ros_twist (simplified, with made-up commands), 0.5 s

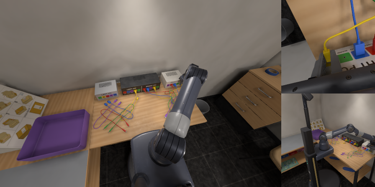R 587 -418 52, 15 1 -99, -2 100 1, 14. Base. Head -12 53. Camera 12 137 770, 59 -12 -79, -20 -98 0

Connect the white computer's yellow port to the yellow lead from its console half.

twist: {linear: {x: -0.016, y: -0.001, z: -0.002}, angular: {x: 0.01, y: 0.02, z: 0.00}}
gripper: {position: 0.000}
cmd_vel: {linear: {x: 0.001, y: 0.000}, angular: {z: 0.003}}
head: {pan: 0.00, tilt: 0.00}
